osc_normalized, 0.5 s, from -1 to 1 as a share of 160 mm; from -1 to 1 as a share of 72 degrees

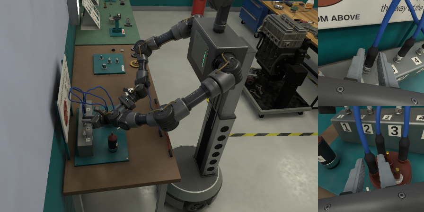R 606 9 125, 81 43 -39, 47 -88 0, 23. L 780 94 173, 78 -48 -40, -52 -85 -1, 23. Base. Camera 693 1225 1251, -21 -72 -66, -97 21 8

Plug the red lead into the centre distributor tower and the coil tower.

[-0.217, -0.104, 0.021, -0.048, 0.034, 0.047, 0.58, -0.291, 0.106, 0.016, 0.058, 0.037, -0.033, 0.58, 0.000, 0.000, 0.000]
